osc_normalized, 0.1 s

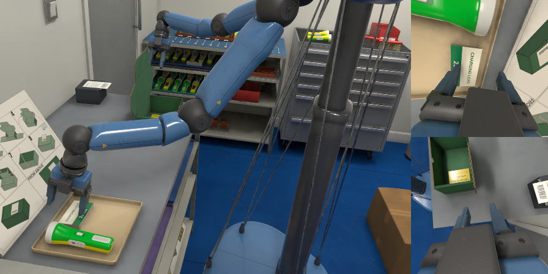R 676 -243 188, -8 57 -82, 96 25 8, 44. L 516 594 42, 23 5 -97, 95 22 24, 81. Base. Camera -105 1257 744, 28 -83 -48, -93 -36 7

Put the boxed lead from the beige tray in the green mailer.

[0.000, 0.000, 0.000, 0.000, 0.000, 0.000, 0.06, -0.019, -0.005, 0.063, 0.000, 0.042, 0.001, -0.72, 0.000, 0.000, 0.000]
